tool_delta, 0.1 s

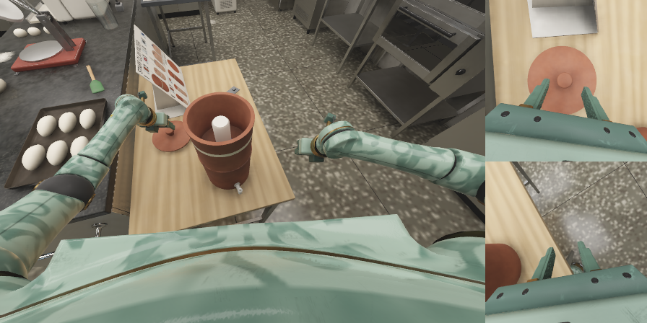R 229 505 320, -1 91 42, 100 4 -5, 44. L -346 555 481, 1 90 43, 100 -1 -1, 62. Base. Camera 649, 0 88 48, 100 0 0

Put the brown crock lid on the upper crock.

L496497519499500500500 B500500500
